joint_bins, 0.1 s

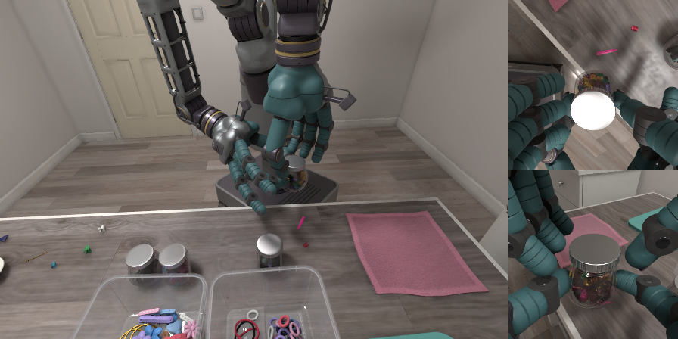R joints 65 35 -11 135 -80 -72 77, 468 -521 142, 93 16 -34, 19 -98 7, 48, tips 0 -40 232, 37 124 232, 0 36 234, -37 125 232. L joints -62 77 -11 51 -1 72 152, 488 -518 194, -2 6 -100, 6 -100 -6, 68, tips 0 49 232, 37 -47 234, 0 -47 235, -37 -46 234. Torso joints 55. Camera 788 -952 539, -58 57 -58, 72 69 -5

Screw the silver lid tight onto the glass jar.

128 128 128 128 128 128 128 42 128 128 128 128 128 128 128 128 128 128 128 128 129 125 128 134 130 123 130 87 128 128 128 128 128 128 128 128 128 128 128 128 128
